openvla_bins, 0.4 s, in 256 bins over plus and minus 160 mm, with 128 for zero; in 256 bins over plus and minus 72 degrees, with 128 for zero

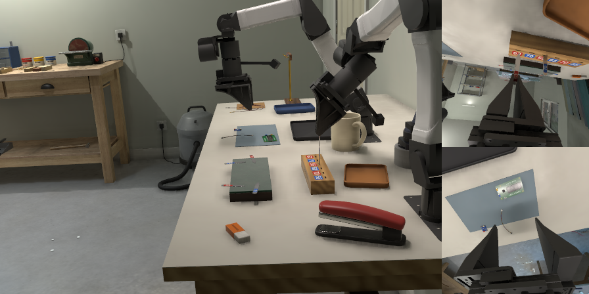R 90 -133 1417, 12 96 25, -12 26 -96, 75. L 242 -39 1123, -68 70 23, -6 26 -96, 8. Camera 1184, -7 -96 -27

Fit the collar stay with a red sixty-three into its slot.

128 128 128 128 128 128 255 125 136 130 128 128 131 0
